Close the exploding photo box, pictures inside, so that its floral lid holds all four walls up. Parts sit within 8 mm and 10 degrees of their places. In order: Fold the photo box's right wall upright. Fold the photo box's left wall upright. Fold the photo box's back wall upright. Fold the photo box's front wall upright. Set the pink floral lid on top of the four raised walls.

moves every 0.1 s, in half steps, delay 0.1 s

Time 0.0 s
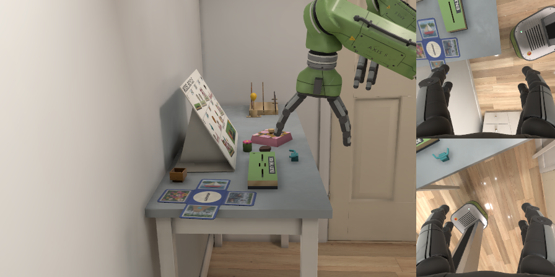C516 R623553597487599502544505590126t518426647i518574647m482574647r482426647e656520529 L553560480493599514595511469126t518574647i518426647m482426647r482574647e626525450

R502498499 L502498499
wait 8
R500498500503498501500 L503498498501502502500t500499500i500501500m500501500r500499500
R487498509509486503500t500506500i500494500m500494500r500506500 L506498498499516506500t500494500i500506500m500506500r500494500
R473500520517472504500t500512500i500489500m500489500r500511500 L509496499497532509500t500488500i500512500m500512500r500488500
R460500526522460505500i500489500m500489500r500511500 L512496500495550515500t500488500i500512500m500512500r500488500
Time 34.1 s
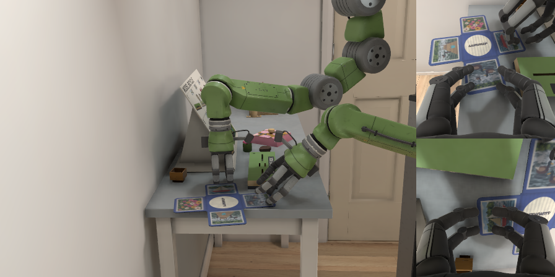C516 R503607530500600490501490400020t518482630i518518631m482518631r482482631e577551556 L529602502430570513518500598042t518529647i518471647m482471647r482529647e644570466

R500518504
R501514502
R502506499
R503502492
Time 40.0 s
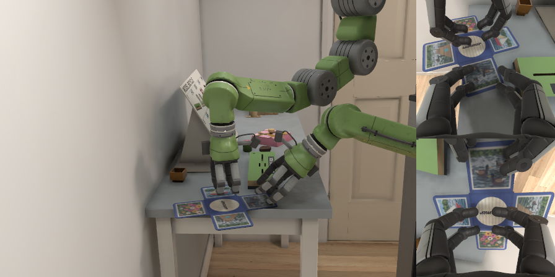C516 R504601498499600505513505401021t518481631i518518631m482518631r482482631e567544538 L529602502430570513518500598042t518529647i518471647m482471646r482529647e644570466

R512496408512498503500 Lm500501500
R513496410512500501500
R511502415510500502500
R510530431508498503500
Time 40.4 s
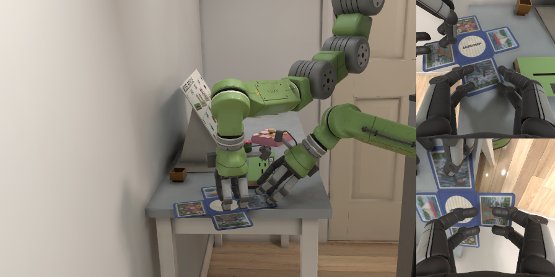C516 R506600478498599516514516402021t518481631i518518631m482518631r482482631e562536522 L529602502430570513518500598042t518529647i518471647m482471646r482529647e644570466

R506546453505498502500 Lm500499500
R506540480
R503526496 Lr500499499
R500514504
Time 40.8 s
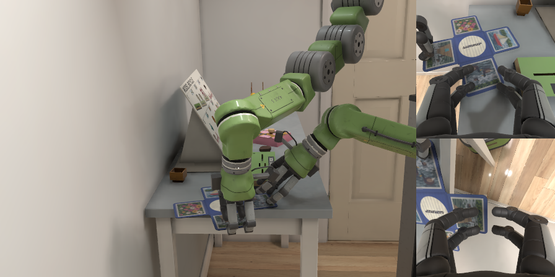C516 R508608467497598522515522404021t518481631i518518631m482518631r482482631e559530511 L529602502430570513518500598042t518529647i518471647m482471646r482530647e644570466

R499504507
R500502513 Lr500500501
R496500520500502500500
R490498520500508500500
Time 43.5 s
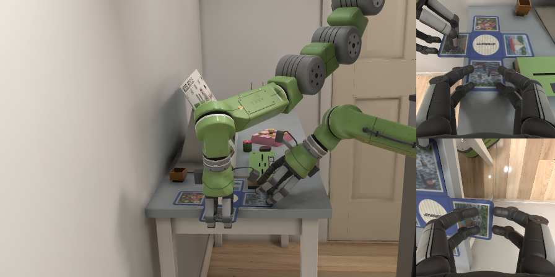C516 R500610479502598521488521403021t518481631i518519631m482518631r482482631e554532517 L529602502429569513518500598042t518529647i518471647m482471646r482529647e644569466

hold
Ri500498500
hold
R501498497 Lr500499500
R500494496
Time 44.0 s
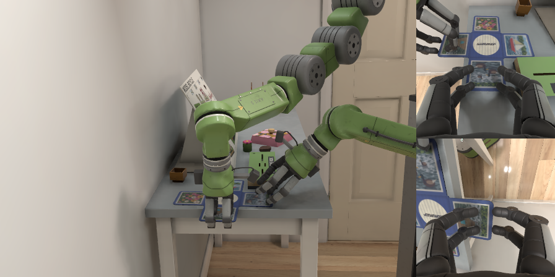C516 R500610479502598521488521403021t518481631i518518631m482518631r482482631e554532517 L529602502429569513518500598042t518529647i518471647m482471647r482529647e644570466

R500482496
R501470502i500501500
R505460529496500500500
R510458559492502502500 Lr500499499
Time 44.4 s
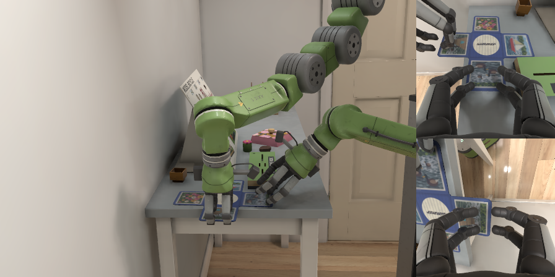C516 R500606478502598521488521403020t518481631i518517631m482518631r482482631e554532517 L529602502429569513518500598042t518529647i518471647m482471647r482529647e644570466

R516472585487502501500e545542581 L504514503e500502500
R519490602485502501500 Lm500499500
R520498608485502501500 Lr500499500
R517500607487502501500
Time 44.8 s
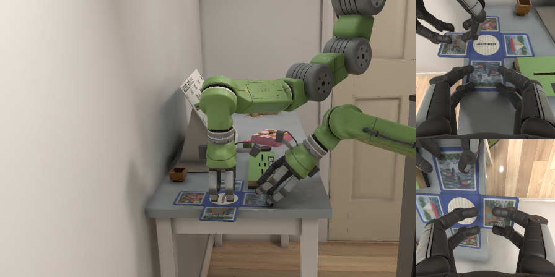C516 R503600495501599511486511402021t518481631i518518631m482518631r482482631e564541534 L529602502429569513518501598042t518529647i518471647m482471647r482529646e644570466

R516500605487502501500
R518500604487502500500 Lr500500501
R518500604485502501500 Lm500501501
R517506602486502502500
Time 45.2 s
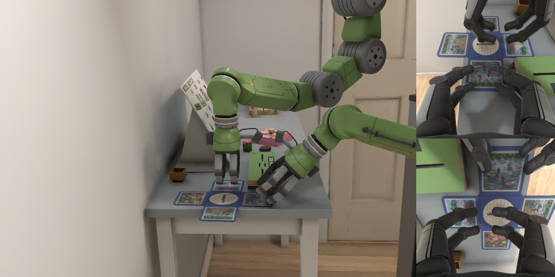C516 R507600517500600500485500401021t518481631i518518631m482518631r482482631e576548550 L529602503429569513518500598042t518529647i518471647m482470646r482528646e644570466

R515528584490502502500
R512548558494502501500 Lr500501501
R505546529
R502530508
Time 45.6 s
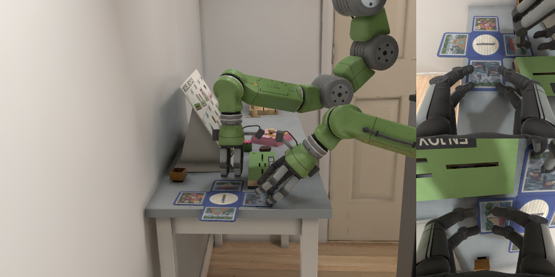C516 R510605535498600490484490402021t518481631i518518631m482518631r482482631e585553559 L529602503429569513518500598042t518529647i518471647m482470647r482528646e644570466

R500516500 Lm500502501
R499508498 Lr500502501
R499504494
R499504487
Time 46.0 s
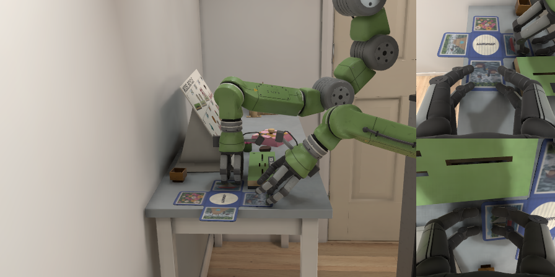C516 R510609536498600491483490402020t518482630i518518631m482518631r482482631e586554559 L529602502429569513518500598042t518529647i518471647m482471647r482528646e644570466

R499504485 Lr500502501
R500504487
Rt500501500
Rr500501500 Lm500501500
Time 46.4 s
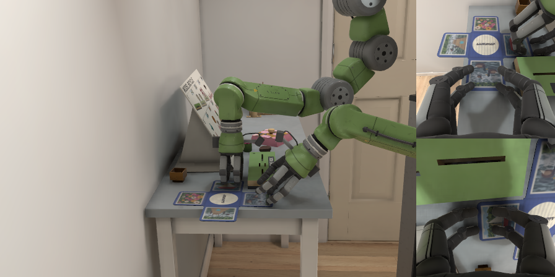C516 R510609534498600491484491402021t518481631i518518631m482518631r482481631e585554559 L529602503429569513518500598042t518529647i518471647m482471647r482528647e644570466

Rr500501499
Rt500502500
R500504496 Lr500503501
R500500496499498498500t500503500r500502500
R500496496 Lm500502500
R501494497
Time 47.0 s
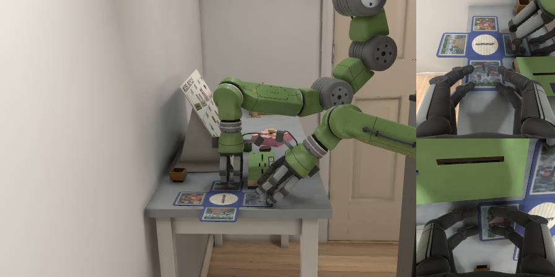C516 R510609534499600491484491402021t518481631i518518631m482518631r482481631e585554559 L529602503429569513518500598042t518529647i518471647m482471647r482528647e644570466

R501492497r500502499 Lr500504501
R500488496
R500484496
hold
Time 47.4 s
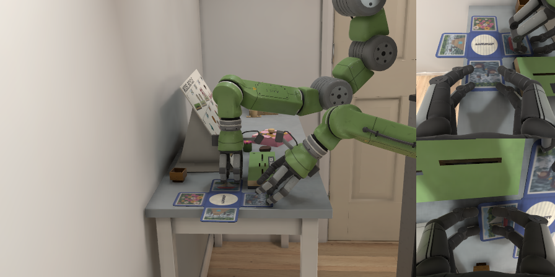C516 R510607534499600491485491402021t518482631i518518631m482518631r482482631e584554559 L529602502429569513518500598042t518529647i518471647m482471646r482528647e644570466

Rt500503498 Lm500501500r500504501
hold
hold
R499486494498498501500 Lr500505501
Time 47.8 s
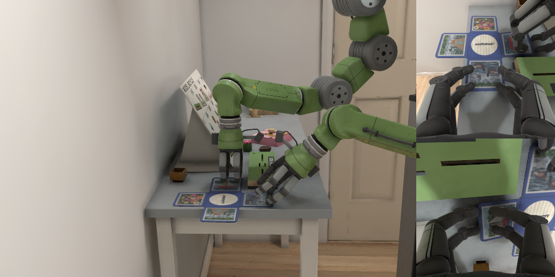C516 R510607534499600491485491402020t518482631i518518631m482518631r482482630e584553559 L529602502429569513518500598042t518529647i518471647m482471646r482528647e644570466

R498474490498496501500r500499500
R496468486
R496466482498500501500 Lm500500501
R497466479496500500500t500499500
